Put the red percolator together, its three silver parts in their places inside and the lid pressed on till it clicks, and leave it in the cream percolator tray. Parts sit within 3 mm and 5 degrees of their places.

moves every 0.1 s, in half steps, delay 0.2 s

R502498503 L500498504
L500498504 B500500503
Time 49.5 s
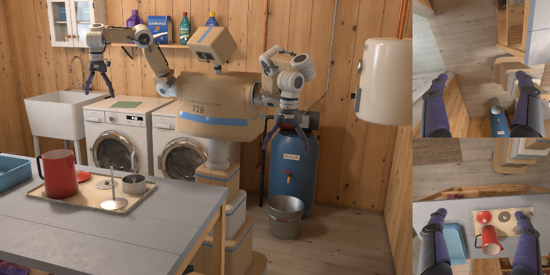C518 R381582666500600500590500456126t500426646i500574647e427520702 L569609554500600500410500544126t500575646i500426647e566538612

B500500511
B501500522
B502499533
B502499543
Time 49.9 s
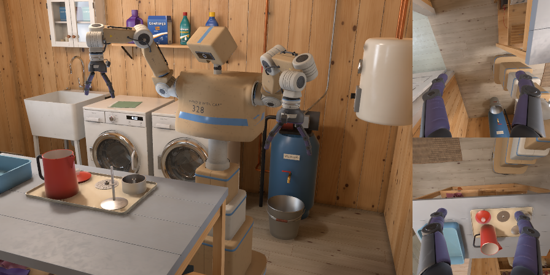C518 R382582663500600500591500458126t500426646i500574647e427520700 L572609556500600500409500542126t500575646i500426647e567538612

B502499553
R502498503 B502499561
B503499567
B503499572
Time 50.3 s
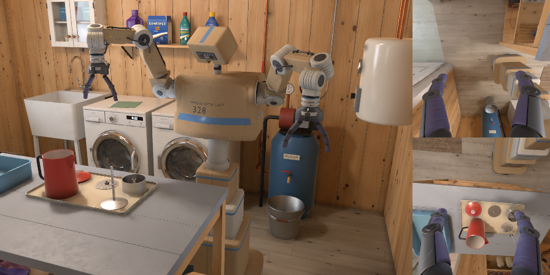C518 R388582643500600500596500471126t500426646i500574647e427520688 L592609564500600500404500528126t500575646i500426647e578538619

B503499576
B503499578
B504499578
B504499578
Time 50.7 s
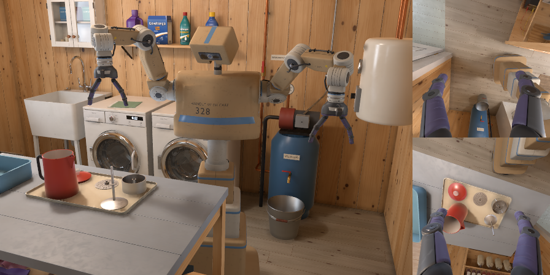C518 R404582615500600500600500493126t500426646i500574647e432520668 L621609583500600500400500506126t500575646i500426647e594538633

B503499573
B502499568
B502499562
B502499555
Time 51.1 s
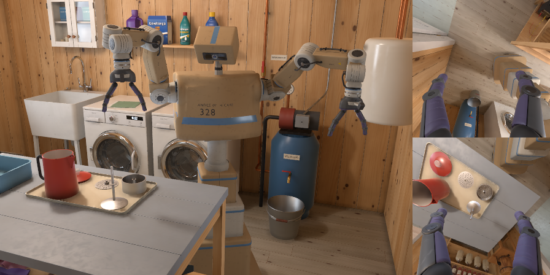C518 R426582591500600500599500516126t500426646i500574647e441520649 L644609609500600500401500484126t500575646i500426647e607538652

B502499545
B502500534
B501500523
B500500512
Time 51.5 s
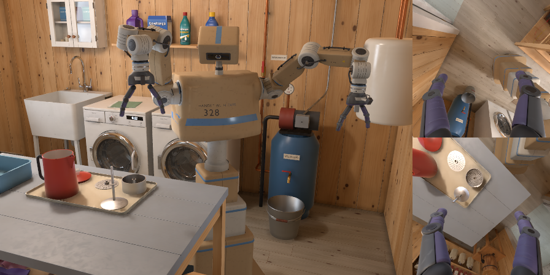C518 R444582578500600500595500531126t500426646i500574647e451520636 L657609629500600500405500469126t500575646i500426647e614538667

hold
hold
hold
hold
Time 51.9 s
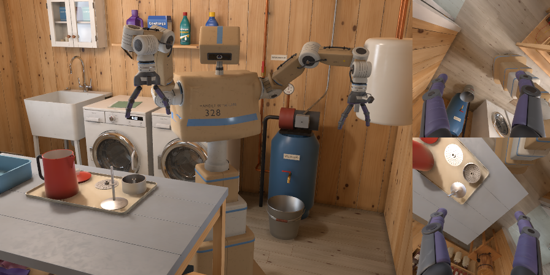C518 R448581575500600500594500534126t500426646i500574647e454520633 L659609634500600500406500466126t500575646i500426647e616538671

hold
hold
R499496503 L498496504
R499486503e498486504 L498486504e508498498
R498472504e498464513 L498470504e511486496
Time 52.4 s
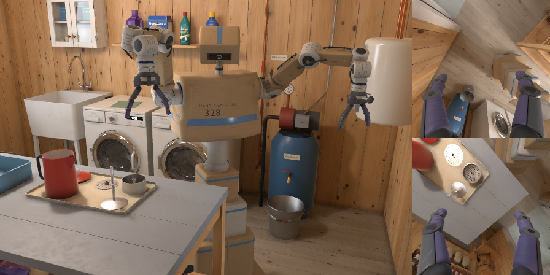C518 R448582575500600500594500534126t500426646i500574647e454520633 L659609634500600500406500466126t500575646i500426647e616538671

R499456505e497452515 L498456504e515476498
R499446505e492452514 L498448504e520472502
R499450503e493456508 L499450505e518472503
R498454501e496456505 L500454504e514468504
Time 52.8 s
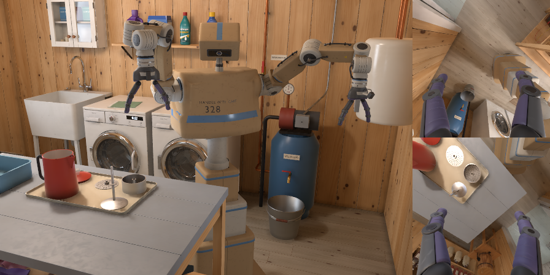C518 R448576575500600500594500534126t500426646i500574647e453513636 L659603633500600500406500466126t500575646i500426647e617535671

R498460501e502458503 L499462503e507466500
R499470503e508458502 L498472504e499468494
R499484503e507476500 L496486505e498484492
Re502494499
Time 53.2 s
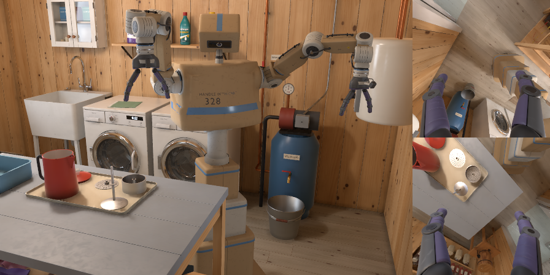C518 R448566575500600500594500534126t500426646i500574647e452503639 L659593633500600500406500466126t500575646i500426647e619527671

hold
hold
hold
R490506499t500505500i500494500 L498498504
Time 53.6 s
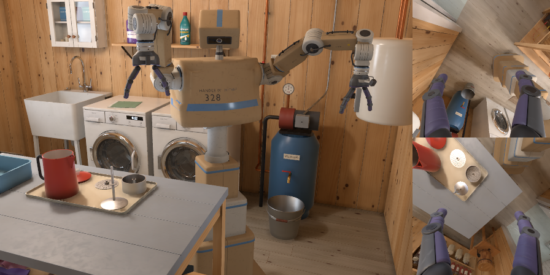C518 R448564575500600500594500534126t500426646i500574647e453500640 L659591634500600500406500466126t500575646i500426647e618524670

R480518493t500512500i500488500
R467532487i500489500e500520461
R457542481t500510499i500490499e500526452
R449552476t500507500i500489500
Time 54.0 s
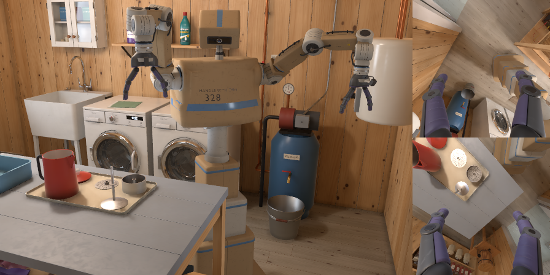C518 R446566574500600500594500534120t500431646i500568647e453500638 L659591634500600500406500466126t500575646i500426647e618524670

R446558476t500506500i500489500
R447560477t500505500i500488500
R448560479t500506500i500489500
R450562478t500507500i500489500
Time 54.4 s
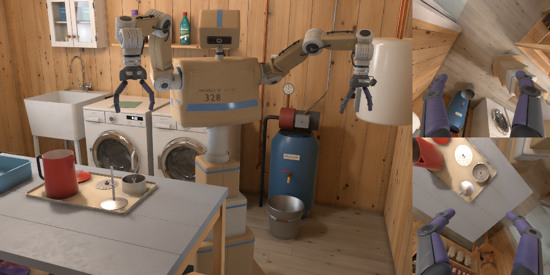C518 R436578569500600501594500534095t500442646i500554647e452506629 L659591633500600500406500466126t500575646i500426647e618524670

R453566479t500508500i500488500
R456568480t500508500i500488500
R459570482t500508500i500495500
R466572485t500508500i500495500
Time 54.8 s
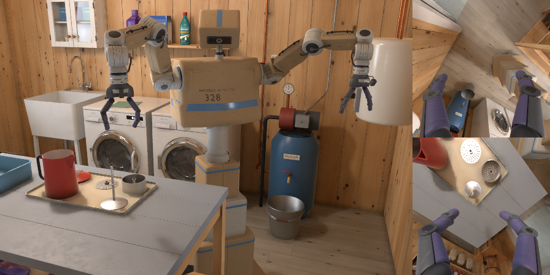C518 R425592564500600501594499534074t500450646i500541647e447514620 L659591633500600500406500466126t500575646i500426647e618524670

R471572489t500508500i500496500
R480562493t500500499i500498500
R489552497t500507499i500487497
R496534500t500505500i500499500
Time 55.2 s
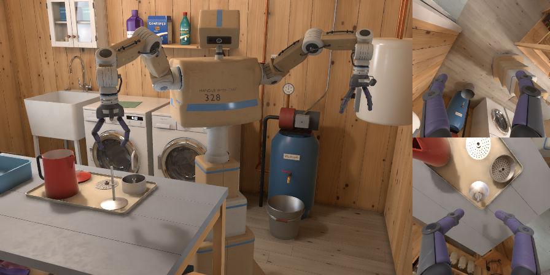C518 R418608560500600501594500534057t500460646i500534647e443523612 L659591633500600500406500466126t500575646i500426647e618524670

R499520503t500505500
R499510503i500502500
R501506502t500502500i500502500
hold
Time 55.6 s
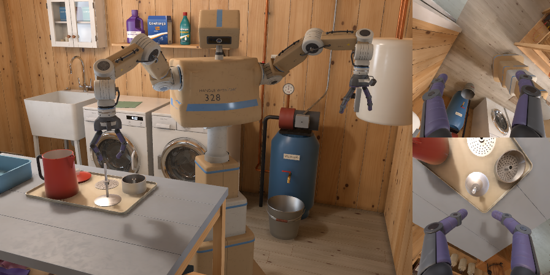C518 R416617559500600500594500534047t500466646i500529646e443528609 L659591633500600500406500466126t500575646i500426647e618524670

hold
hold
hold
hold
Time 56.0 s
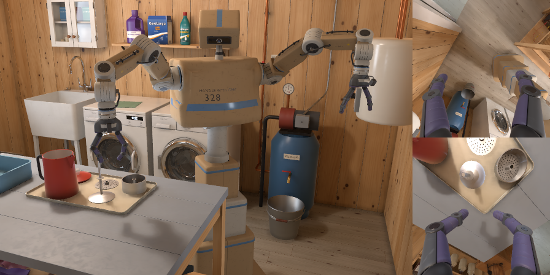C518 R416618558500600500594500534046t500468646i500531646e443529608 L659591633500600500406500466126t500575646i500426647e618524670

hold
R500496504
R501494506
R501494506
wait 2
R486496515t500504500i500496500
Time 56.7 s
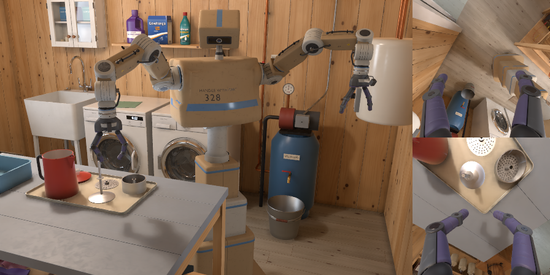C518 R416618559500600500594500534046t500468646i500531646e443529609 L659591633500600500406500466126t500575646i500426647e618524670

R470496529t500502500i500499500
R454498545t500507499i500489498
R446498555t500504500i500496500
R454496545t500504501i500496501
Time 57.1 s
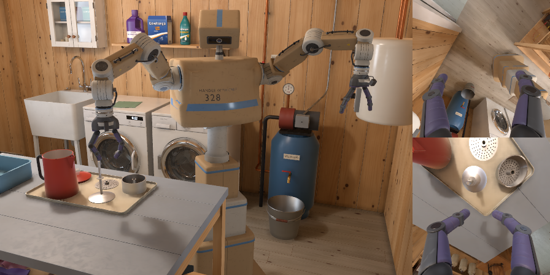C518 R412618563500600500594500534042t500470646i500529646e442528609 L659591633500600500406500466126t500575646i500426647e618524670

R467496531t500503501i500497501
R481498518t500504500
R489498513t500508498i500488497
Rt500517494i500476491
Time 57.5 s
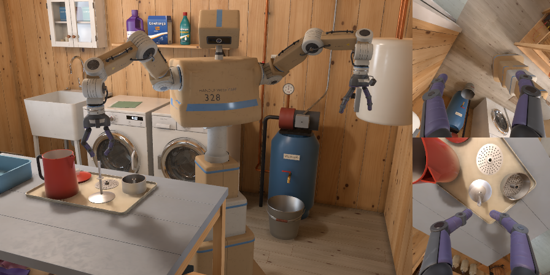C518 R403618571500600500594500534031t500475646i500523647e440526611 L659591633500600500406500466126t500575646i500426647e618524670

Rt500504499i500495499
Rt500495502i500508503
hold
hold
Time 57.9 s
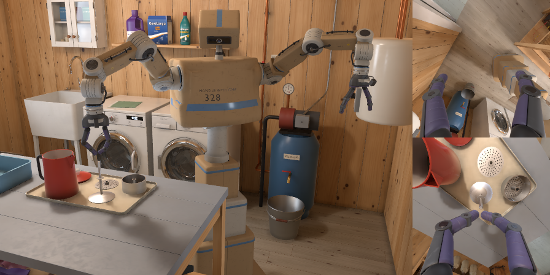C518 R402618572500600500594500534006t500486643i500509643e439526611 L659591633500600500406500466126t500575646i500426647e618524670

hold
hold
R501516502
R501534502
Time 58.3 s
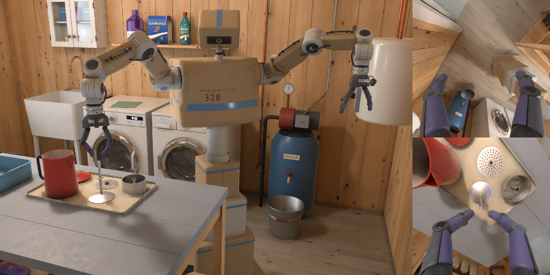C518 R402618572500600500594500534026t500478646i500521647e439526611 L659591633500600500406500466126t500575646i500426647e618524670

R500546500
R499546503t500505500i500494500
R499534503
R500516504t500505500
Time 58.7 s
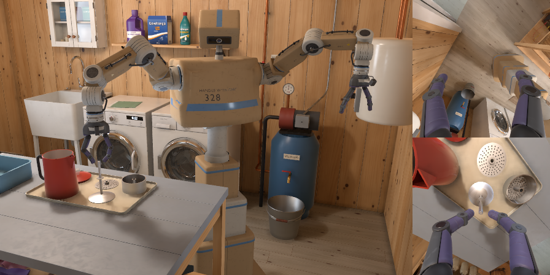C518 R402626571500600500594500534026t500478646i500521647e439530608 L659591633500600500406500466126t500575646i500426647e618524670

R502504503t500505500i500494500
Rt500505500
Rt500503499i500495498
Rt500504500i500495500
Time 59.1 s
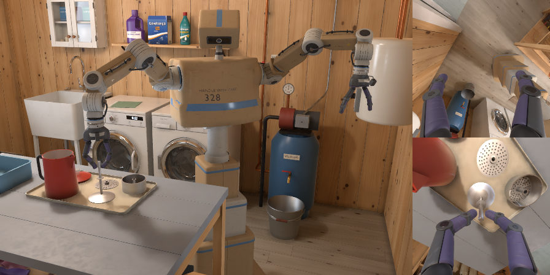C518 R402630571500600500594500534012t500485646i500514647e439533607 L659591633500600500406500466126t500575646i500426647e618524670

Rt500505500i500495500
Rt500501499i500498499
Rt500504498i500492496
Rt500508495i500486492
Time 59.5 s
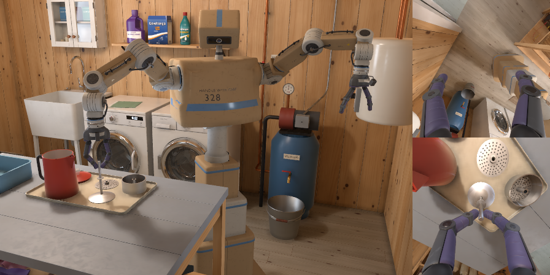C518 R402630571500600500594500534006t500488647i500511647e439533607 L659591633500600500406500466126t500575646i500426647e618524670

Rt500510496i500485493
Rt500511496
Rt500510496
hold
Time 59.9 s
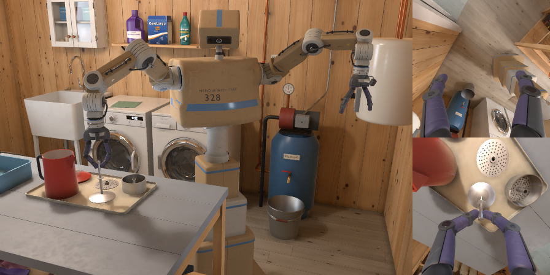C518 R402630571500600500594500534004t500489645i500509646e439533607 L659591633500600500406500466126t500575646i500426647e618524670

hold
R499480503
R499458503
R502432503
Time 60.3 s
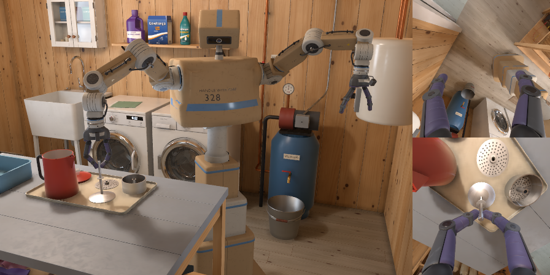C518 R402630571500600500594500534004t500489646i500509646e439533607 L659591633500600500406500466126t500575646i500426647e618524670

R502412503
R500400504
R499398505
R487396505
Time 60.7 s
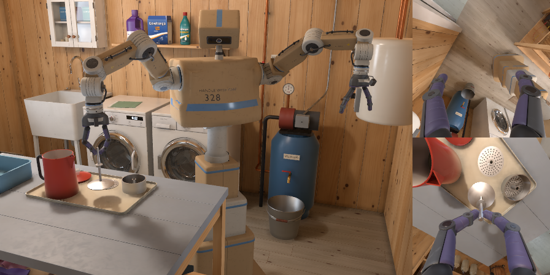C518 R402614571500600500594500534004t500489646i500509646e439525611 L659591633500600500406500466126t500575646i500426647e618524670

R476400510
R455410515
R438424520
R419444524500500500500
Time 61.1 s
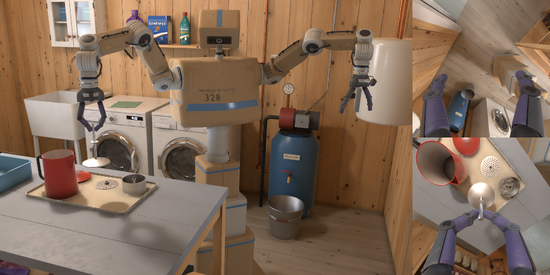C518 R398593572500600500594500534004t500489646i500509646e435516620 L659591633500600500406500466126t500575646i500426647e618524670

R410464525
R404480526
R403492529
R411504526
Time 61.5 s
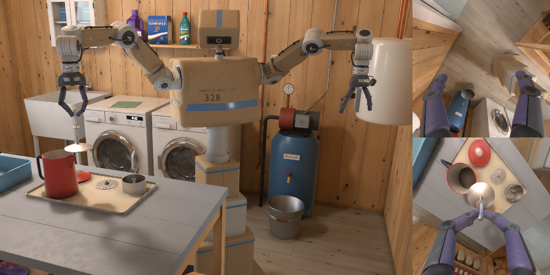C518 R380582577500600500594500534004t500489646i500509646e419516627 L659591633500600500406500466126t500575646i500426647e618524670

R425514523
R451522515
R479524508
R494518506
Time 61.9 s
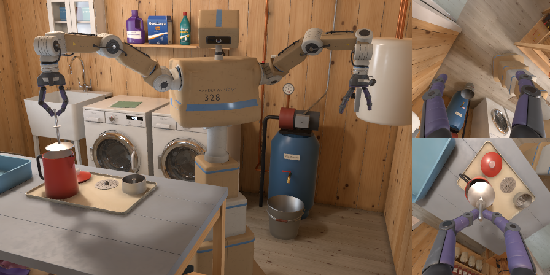C518 R362584582501600500594499534004t500489646i500509646e403527631 L659591633500600500406500466126t500575646i500426647e618524670

R500508504499500503500
R502502503
hold
hold
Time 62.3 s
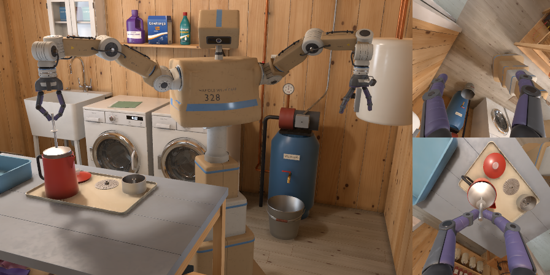C518 R360588582500600500594501534004t500489646i500509646e402529631 L659591633500600500406500466126t500575646i500426647e618524670

hold
hold
hold
hold
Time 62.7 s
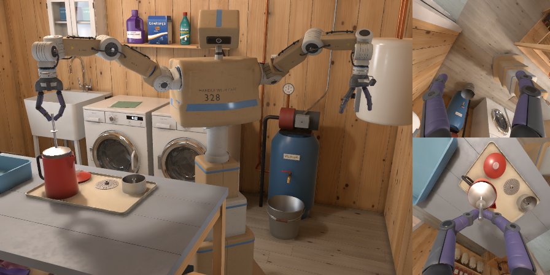C518 R360588582499600500594501534004t500489646i500509646e402529631 L659591633500600500406500466126t500575646i500426647e618524670

hold
hold
R506508503
R511524503
